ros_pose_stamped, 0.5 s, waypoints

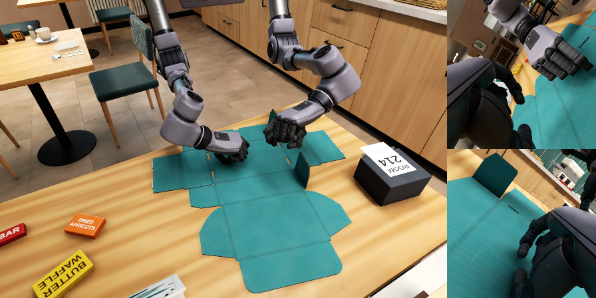R 565 -40 6, 1 29 -96, 0 96 29, 5, tips 15 32 108, 22 61 110, 5 43 75, -11 41 65, -27 37 60. L 648 61 97, 34 -32 -88, -1 94 -34, 15, tips 16 -26 108, 23 -68 109, 5 -43 74, -11 -40 66, -27 -37 60. Base. Camera 1144 -178 567, -74 13 -66, 20 98 -4
right_pose: {position: {x: 0.5650, y: -0.0405, z: 0.0056}, orientation: {x: 0.001, y: 0.989, z: 0.145, w: 0.006}}
right_gripper: {position: 0.0048}
right_thumb: {thumb_x: 0.0154, thumb_y: 0.0322, thumb_z: 0.1083}
right_index: {index_x: 0.0221, index_y: 0.0606, index_z: 0.1098}
right_middle: {middle_x: 0.0050, middle_y: 0.0435, middle_z: 0.0745}
right_ring: {ring_x: -0.0114, ring_y: 0.0406, ring_z: 0.0655}
right_little: {little_x: -0.0270, little_y: 0.0372, little_z: 0.0596}
left_pose: {position: {x: 0.6477, y: 0.0610, z: 0.0965}, orientation: {x: -0.033, y: 0.969, z: -0.172, w: 0.172}}
left_gripper: {position: 0.0149}
left_thumb: {thumb_x: 0.0155, thumb_y: -0.0257, thumb_z: 0.1083}
left_index: {index_x: 0.0228, index_y: -0.0676, index_z: 0.1095}
left_middle: {middle_x: 0.0050, middle_y: -0.0435, middle_z: 0.0744}
left_ring: {ring_x: -0.0113, ring_y: -0.0403, ring_z: 0.0662}
left_little: {little_x: -0.0270, little_y: -0.0373, little_z: 0.0599}
base: {forward: 0.0000, left: 0.0000, turn_left: 0.000}

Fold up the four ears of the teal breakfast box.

right_pose: {position: {x: 0.5518, y: -0.0688, z: 0.0530}, orientation: {x: -0.004, y: 0.990, z: 0.142, w: -0.001}}
right_gripper: {position: 0.0222}
right_thumb: {thumb_x: 0.0154, thumb_y: 0.0199, thumb_z: 0.1094}
right_index: {index_x: 0.0231, index_y: 0.0680, index_z: 0.1098}
right_middle: {middle_x: 0.0050, middle_y: 0.0431, middle_z: 0.0739}
right_ring: {ring_x: -0.0113, ring_y: 0.0406, ring_z: 0.0655}
right_little: {little_x: -0.0271, little_y: 0.0371, little_z: 0.0596}
left_pose: {position: {x: 0.6275, y: 0.0581, z: 0.0946}, orientation: {x: -0.026, y: 0.977, z: -0.167, w: 0.134}}
left_gripper: {position: 0.0101}
left_thumb: {thumb_x: 0.0155, thumb_y: -0.0297, thumb_z: 0.1083}
left_index: {index_x: 0.0228, index_y: -0.0626, index_z: 0.1095}
left_middle: {middle_x: 0.0050, middle_y: -0.0435, middle_z: 0.0745}
left_ring: {ring_x: -0.0113, ring_y: -0.0402, ring_z: 0.0658}
left_little: {little_x: -0.0270, little_y: -0.0374, little_z: 0.0594}
base: {forward: 0.0000, left: -0.0001, turn_left: 0.000}
